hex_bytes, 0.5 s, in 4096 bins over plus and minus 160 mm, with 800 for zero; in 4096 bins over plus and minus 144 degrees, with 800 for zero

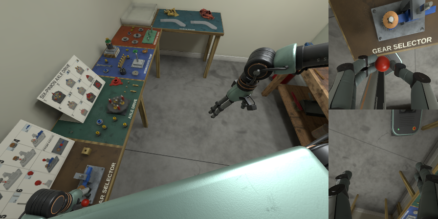R 275 487 325, 0 100 0, -97 0 -25, 126, tips 0 -75 146, 12 74 147, -12 74 147. L -352 729 -5, 0 100 0, 41 0 91, 22, tips 0 20 145, 12 -19 146, -12 -20 146. Base. Camera 884, 0 83 56, 100 0 0

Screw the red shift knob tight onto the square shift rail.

7F37FE804800800800000800800800800800800800800800BDDB0973F801800745F0F800800800800800800800800800800800800
